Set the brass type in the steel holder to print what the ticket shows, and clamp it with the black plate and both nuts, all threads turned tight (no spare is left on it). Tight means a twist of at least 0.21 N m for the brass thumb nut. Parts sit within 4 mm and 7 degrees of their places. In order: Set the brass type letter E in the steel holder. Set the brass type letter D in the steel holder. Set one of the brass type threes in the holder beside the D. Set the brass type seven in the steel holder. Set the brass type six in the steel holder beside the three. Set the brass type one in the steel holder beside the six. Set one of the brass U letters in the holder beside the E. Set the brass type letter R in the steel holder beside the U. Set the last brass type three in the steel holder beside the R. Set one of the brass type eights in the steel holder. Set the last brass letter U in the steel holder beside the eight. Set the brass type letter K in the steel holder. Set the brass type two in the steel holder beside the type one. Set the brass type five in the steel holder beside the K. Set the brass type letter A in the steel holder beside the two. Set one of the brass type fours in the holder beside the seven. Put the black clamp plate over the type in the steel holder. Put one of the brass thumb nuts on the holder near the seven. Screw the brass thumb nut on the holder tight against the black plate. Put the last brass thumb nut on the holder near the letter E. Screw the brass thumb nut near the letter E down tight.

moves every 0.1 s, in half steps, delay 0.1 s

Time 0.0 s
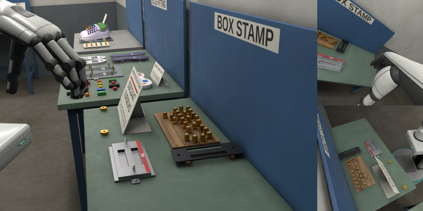C520 R434556433500600500599500486136t521485675i530648677m506649678r482650673l460647646e331490509

hold
Ri499500500m500498500
Ri497500500m500473498r500485502l500497502
Ri494500500m501437479r501441491l502469509
Ri493500499m502423446r502416458l509424494
Rm503444439r503429424l511414454
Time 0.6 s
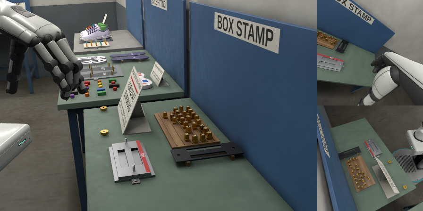C520 R434556433500600500599500486110t521484675i524647677m507585655r483589661l464610655e331490509

Rm502477456r501467433l506445432
Rm501495483r501494465l502484452
R500500500m500498491l499502479
Ri499501500m500500494r501501498l501501494
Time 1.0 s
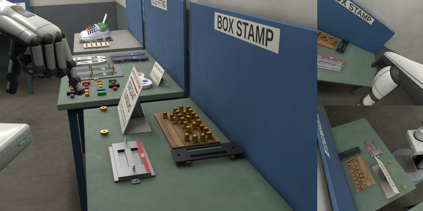C520 R434556433500600500599500486097t521484675i522643678m509562610r485557595l469554590e331490509

R504500504t500506501i499496500m500500495l501501495
R512500512500498500500t500511501i500490500
R527504527500496500500t500513501i500488500
R543506541500496500500t500513500i500489500
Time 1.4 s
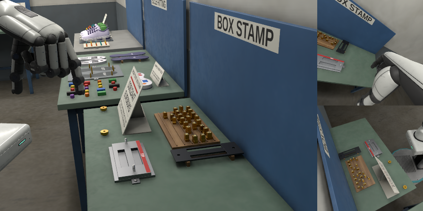C520 R437557436500600500599500487081t522495677i521633678m509562606r486557594l470555585e331490508

R558508556500494500500t500512500i500488500
R570510566500492500500t500513500i500488500
R576510572500490498500t500513500i500489500
R578510572500490498500t500512500i500488500
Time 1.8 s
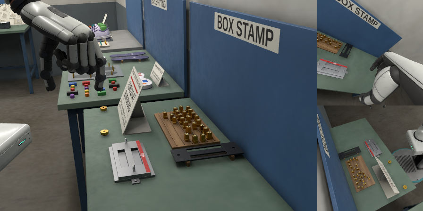C520 R451559450499600500600501493058t522511677i521619678m509562606r486557594l470555585e333490504

R578510574500492496500t500511500i500488500
R574510572500492496500t500510500i500488500
R576508574502490496500t500510500i500488500
R576510572502492498500t500509500i500487500
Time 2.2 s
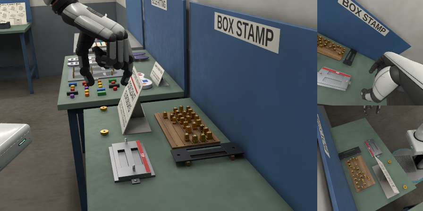C520 R468561466499600500600501500038t522524677i522604678m509562605r486557594l470555585e340489500

R576510572502492498500t500510500i500487500
R576510570500490496500t500510500i500487500
R576510570500490496500t500511500i500494500
R576510572502492496500t500511500i500494500
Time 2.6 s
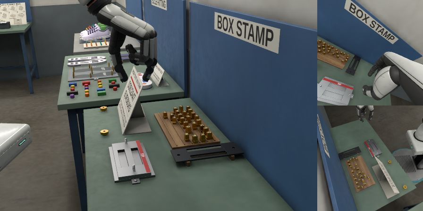C520 R485564481499600499600501506018t522536677i522589679m509562605r486557594l470555585e352491497

R576508572502492496500t500511500
R576508572502492496500t500503499i501492498m500500499r500500499
R568508566502492498500t501512496i503484495m500500496r500500496l501501497
R562508558500492498500t500499500i500499500m500500501r500499500l501500500
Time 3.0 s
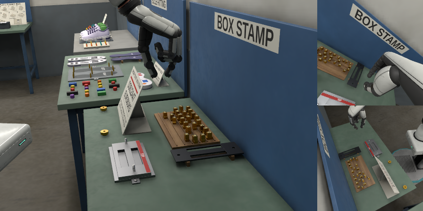C520 R499566496499600500599501512007t522545676i523583677m509562605r486557594l470555585e363493497

R545506541t500507499i500496499m500500499r500500499l500500499
R527502527502498496500t501512497i501492497m500500496r500501496l500501497
R512498510502498496500t499498501i499506501m500500501r500500501l500500501
R504496502t499494502
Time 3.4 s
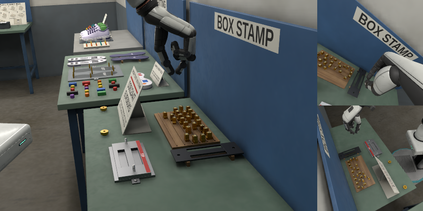C520 R508567504499600500599501515000t522555674i524575675m509562602r486557590l470556582e374497498

Rm500500503r500500503l500500502
Rm500500501r500500501l500500501
hold
hold
Rl501500500
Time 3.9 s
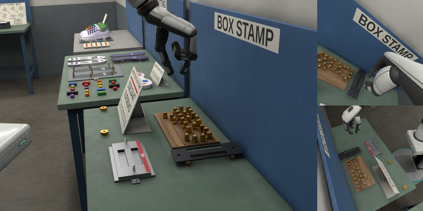C520 R509567504500600500599500515005t521547676i522585678m509562606r486557594l469555585e374497498

R496496496
hold
R496496498
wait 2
B500501500
B503510500
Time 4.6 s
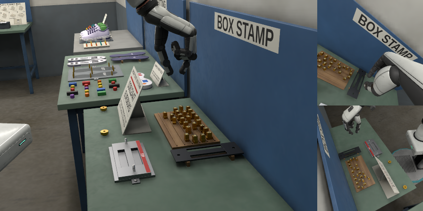C520 R508567504500600500599500515006t521547676i522585678m509562606r486557594l470556585e373496498

B507525500
B511540500
B513548500
B514549500
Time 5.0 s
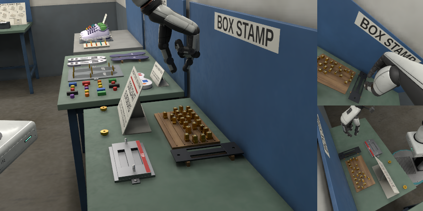C520 R513567515500600500599500515006t521547676i522585678m509562606r486557594l470556585e380496513

B512542500
B508529500
B503513500
hold
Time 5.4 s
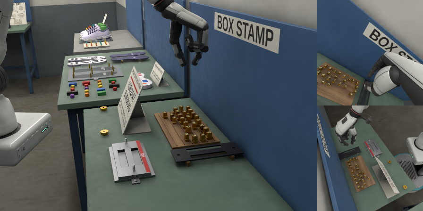C520 R520567532500600500599500515006t521547676i522585678m509562606r486557594l470556585e385496526

hold
hold
hold
hold
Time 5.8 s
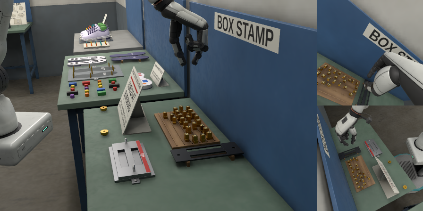C520 R520567531500600500599500515006t521547676i522585678m509562606r486557594l470556585e385496525

hold
hold
R498502498
R498512500e500514500
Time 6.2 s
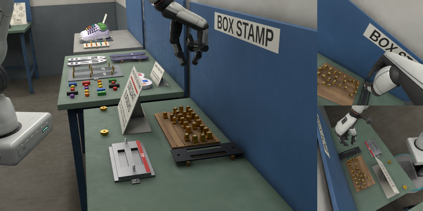C520 R520567531500600500599500515006t521547676i522585678m509562606r486557594l470556585e385497525

R498526500e500530500
R496540500e500540500
R496550498e500542500
R496550498e500542500
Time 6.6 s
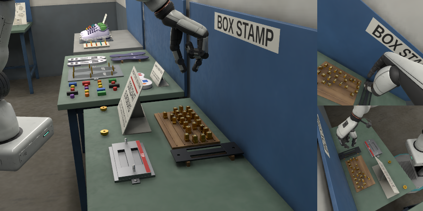C520 R520574531500600500599500515006t521547676i522585678m509562606r486557594l470556585e385502525

R498542500e502542500
R498534500e500542500
R498538500e500542500
R498540498e500542500
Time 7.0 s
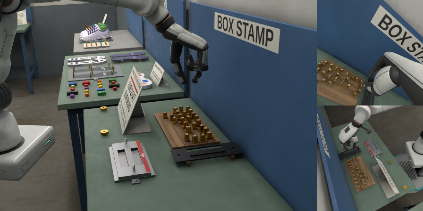C520 R520585531500600500599500515006t521547676i522585678m509562606r486557594l470556585e385513525

R498540498e502542500
R498534498e500542500
R498524500e500540500
R498508500
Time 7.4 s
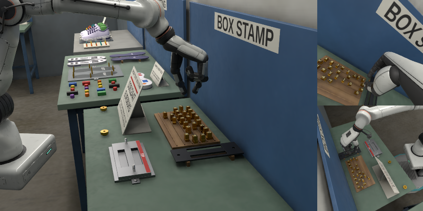C520 R520593531500600500599500515006t521547676i522585678m509562606r486557594l470556585e385522525

hold
hold
hold
hold
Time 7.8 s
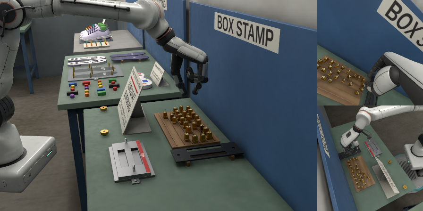C520 R520593531500600500599500515006t521547676i522585678m509562606r486557594l470556585e385523525

R500508506
R504520514500500498500
R509542528500498496500
R513558538502496496500
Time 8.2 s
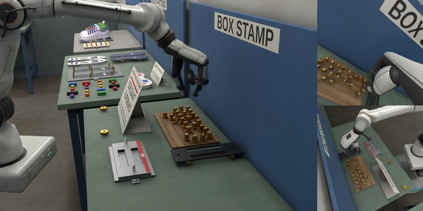C520 R522598534501600500599499516006t521547676i522585678m509562606r486557594l470556585e386523526

R517572547502496496500
R518576551502498494500
R518578551500498492500
R515572546
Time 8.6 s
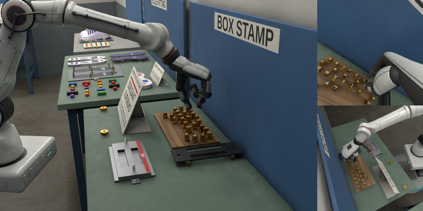C520 R526614545504600501598496518006t521547676i522585678m509562606r486557594l470556585e392526529

R511552532502498496500
R505530518502498496500
R502510506
hold
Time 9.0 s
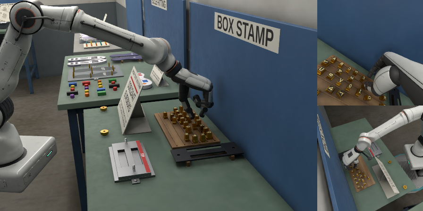C520 R528623550506600501598494519006t521547676i522585678m509562606r486557594l470556585e395528530

hold
hold
hold
R502504508500498500500t500498500i499503500
R507512518
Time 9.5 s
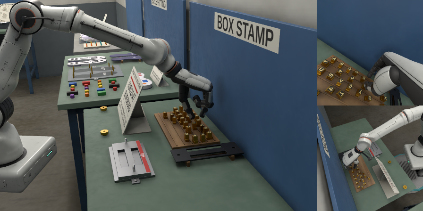C520 R528623551506600502598494520006t521546676i522586678m509562606r486557594l470556585e396528530

R507520516500498500500
R504522510
R502520504
R498516500
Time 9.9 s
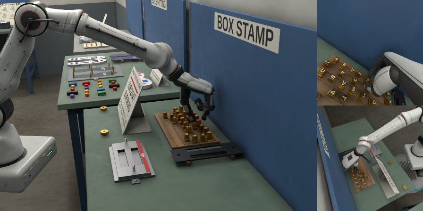C520 R530628554506600501598494521009t521545676i522587678m509562606r486557594l470556585e399530531

hold
hold
hold
Rt500503500i500499500
Rt500505500i500497500
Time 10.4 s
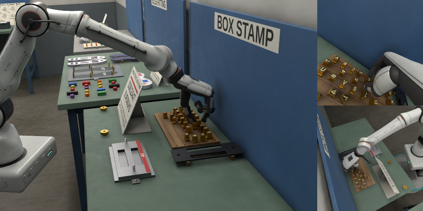C520 R530629554506600502598494521008t521545676i522587678m509562606r486557594l470556585e399530531

Ri500497500
Rt500504500i500496500
Rt500501500i500496500
Ri500501500
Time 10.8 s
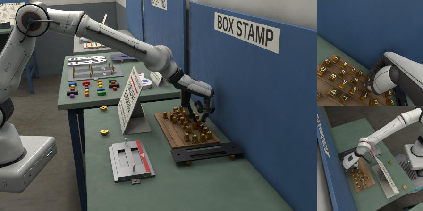C520 R530629554506600502598494521003t521549677i522584678m509562606r486557594l470556585e399530531

Rt500504499i500497499m500500498r500500499l500500499
Rt501505498m500499495r500500496l500500496
Rt501505499i501496499l501500496
R498488500i501496499m500500495r500500496l501501496
R498478498m500500495r500500496l501501496
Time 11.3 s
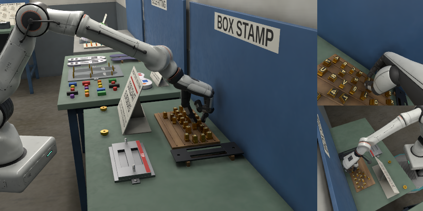C520 R530629554506600502598494521001t521550677i523584678m509561601r486557590l470556581e398530531

R494464492t500505499r500500496
R487458484m500500496r500501497l500501497
R469462465500500504500
R450478444500500506500m500501497r499502498
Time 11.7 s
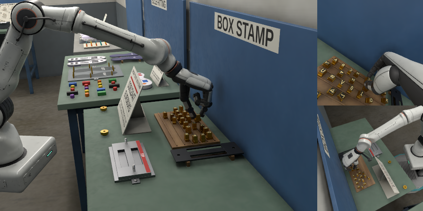C520 R527621550505600501598495521001t521550677i523584678m509562596r486557585l470557577e394527530

R438490430500500506500
R432492422500500508500
R428494420498502510500
R428494420498502510500
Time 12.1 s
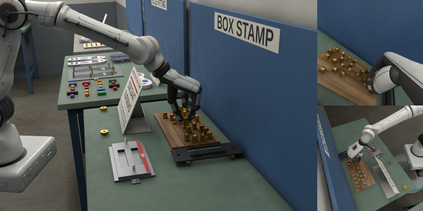C520 R512620534501600501598499520002t521550677i523584678m509563594r486558584l469558576e383522525

R430494422498500510500
R431494418498500510500
R429496418498502510500
R429496420498502508500
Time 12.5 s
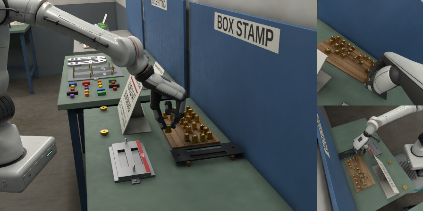C520 R497619516495600500598505519002t521550677i523584678m509563594r486558584l469558576e373519523

R430496422498500510500
R429494420498500510500
R431496420496500510500
R429496420496502510500
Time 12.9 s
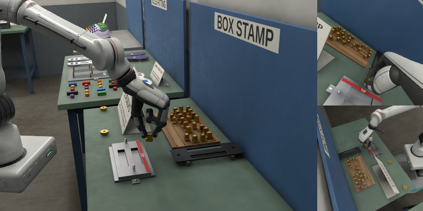C520 R484618501491600499598509519002t521550677i523584678m509563594r486558584l469558576e367517522

R432502424498502510500
R436508428498500510500
R454512447498500508500
R471508467
